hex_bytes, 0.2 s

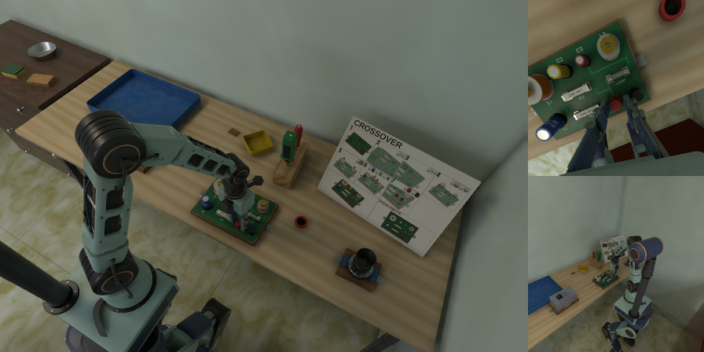R -74 956 529, 0 100 0, 78 -1 -63, 33. Base. Camera 1010, 1 80 60, 100 -1 0

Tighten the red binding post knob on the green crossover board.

7FC8008027F47EE2E5C36800800800
